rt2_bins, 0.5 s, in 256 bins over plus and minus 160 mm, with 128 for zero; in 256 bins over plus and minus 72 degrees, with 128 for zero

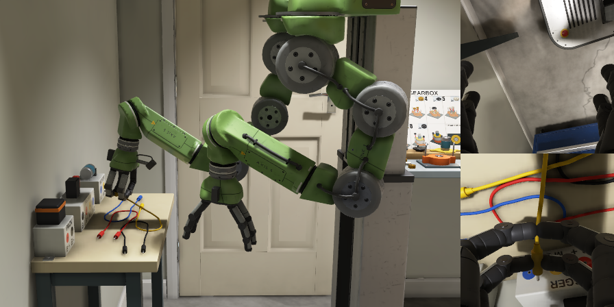R 540 -245 60, 20 -2 -98, 23 97 3, 0, tips 18 -6 131, 18 7 131, -18 10 129, -18 -11 129. L 257 113 76, 4 -9 -100, -93 35 -7, 126, tips 18 74 147, 18 -74 147, -18 -74 147, -18 74 147. Base. Camera 282 1348 550, -4 -97 -22, -100 4 1

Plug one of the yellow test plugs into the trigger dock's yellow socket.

0 137 134 109 130 146 148 254 128 128 128 128 128 128 128 128 128 128 128 128 128 128 128 128 128 128 0 128 128 128 128 128 128 128 128 128 128 128 128 128 128 128
